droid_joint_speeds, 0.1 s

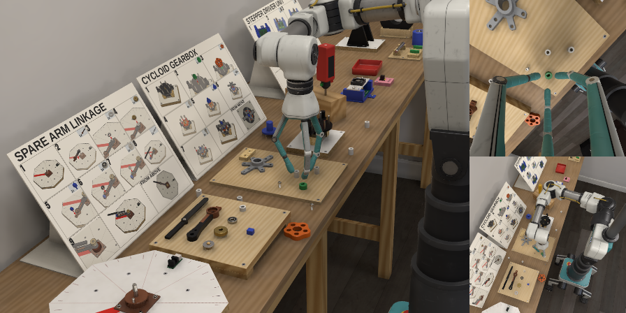R joints 81 16 -89 111 -102 92 88, 343 74 52, 0 0 -100, -99 -13 0, 37, tips 0 -25 200, 22 12 200, -22 12 200. Torso joints 338. Camera -207 1316 770, 46 -77 -44, -87 -48 -6

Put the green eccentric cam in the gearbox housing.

[-0.06, 0.00, -0.06, -0.03, -0.08, -0.06, -0.02, 0.79, 0.000, 0.000, 0.000, 0.000, 0.000, 0.000, 0.000, 0.000, 0.000, 0.000]
